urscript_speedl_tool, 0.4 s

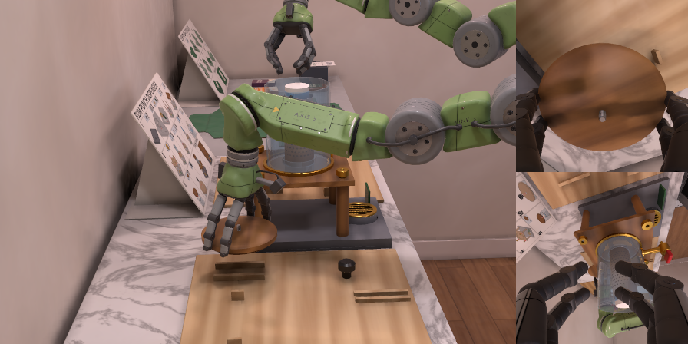R 57 356 1657, -15 82 -55, 96 -1 -27, 31, tips 19 -24 146, 18 23 146, -18 24 146, -18 -24 147. L -61 596 1273, -9 99 7, -53 1 -85, 126, tips 19 77 145, 18 -77 145, -18 -75 146, -18 77 145. Base. Camera 697, -1 35 94, 100 4 0

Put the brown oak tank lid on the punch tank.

speedl(in_tool([0.000, 0.000, 0.000, 0.00, 0.00, 0.00]), a=5) # right
rq_move(191) # right
set_thumb([0.000, 0.000, 0.000]) # right
set_index([0.000, 0.000, 0.000]) # right
set_middle([0.000, 0.000, 0.000]) # right
set_ring([0.000, 0.000, 0.000]) # right
speedl(in_tool([-0.022, -0.043, -0.225, 0.09, -0.02, 0.22]), a=5) # left
rq_move(8) # left
set_thumb([0.000, 0.000, 0.000]) # left
set_index([0.000, 0.000, 0.000]) # left
set_middle([0.000, 0.000, 0.000]) # left
set_ring([0.000, 0.000, 0.000]) # left
set_base([0.000, 0.000, 0.000])
